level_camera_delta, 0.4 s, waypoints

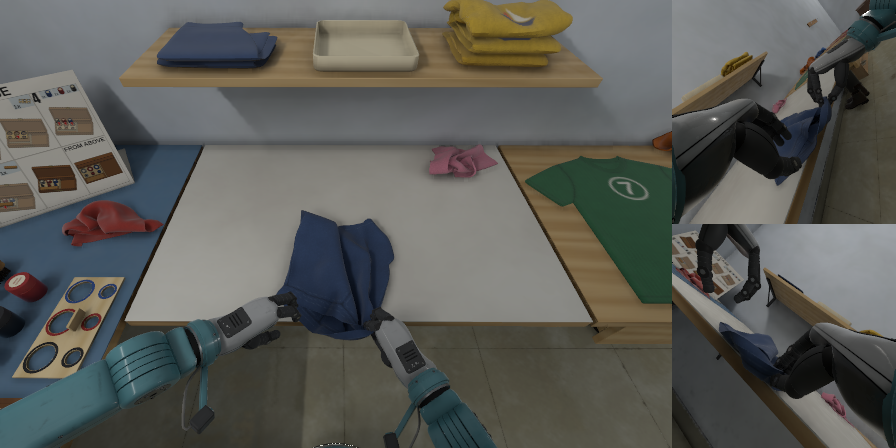R 68 574 235, -30 71 64, -30 -71 64, 0, tips 15 33 123, 22 47 125, 5 46 124. L -93 537 221, 33 89 31, -68 45 -57, 30, tips 15 -24 124, 21 -69 125, 4 -69 125. Base. Head 0 50. Camera 605, 0 76 65, 100 0 0

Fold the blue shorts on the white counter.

R500500500t503520492i497484492m500495497 L491495516492517510501t500499500i500501501 B500500500 E500499
